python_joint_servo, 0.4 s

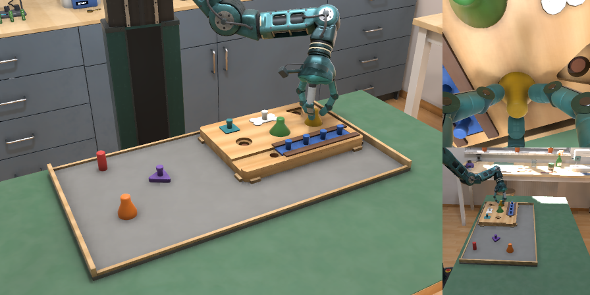R joints -58 34 64 -40 -103 -87, 386 363 77, 0 0 -100, -74 67 0, 30, tips 0 -23 152, 20 12 152, -20 12 152. Torso joints 757. Base. Camera 1495 -284 699, -82 28 -50, 33 94 -2
arm.servo_j([-1.017, 0.586, 1.122, -0.705, -1.791, -1.517])
arm.gripper.move(0.030)
arm.move_thumb(0.000, -0.023, 0.152)
arm.move_index(0.020, 0.012, 0.152)
arm.move_middle(-0.020, 0.012, 0.152)
torso.move(0.757)
base.move(0.000, 0.000, 0.000)

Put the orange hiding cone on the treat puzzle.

arm.servo_j([-0.968, 0.534, 1.338, -0.733, -1.883, -1.665])
arm.move_index(0.020, 0.012, 0.153)
arm.move_middle(-0.021, 0.012, 0.152)
